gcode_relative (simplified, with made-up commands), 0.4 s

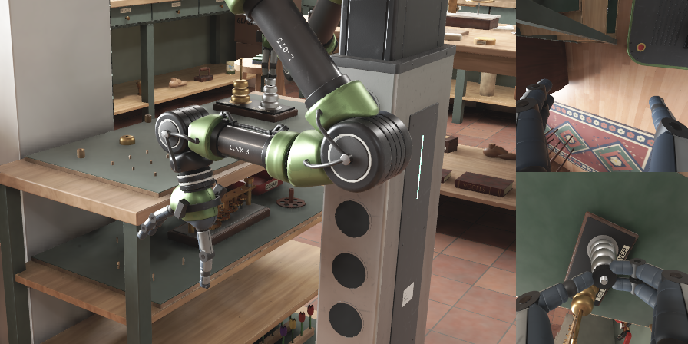R 552 -677 125, 0 1 -100, -42 91 1, 18, tips 0 -18 127, 12 18 130, -12 18 130. L 176 215 -8, 39 -2 -92, -92 5 -39, 126, tips 0 75 145, 12 -74 147, -12 -74 147. Base. Camera -634 1198 565, 52 -80 -31, -83 -55 3

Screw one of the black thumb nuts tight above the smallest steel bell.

T1 G91 G1 X-0.7 Y-0.4 Z0.1 A0.1 B0.0 C-15.9 S2.0
T1 M100 (thumb) 0.0 4.5 -3.6
T1 M100 (index) 0.0 -3.6 -1.8
T1 M100 (middle) 0.0 -3.8 -2.7
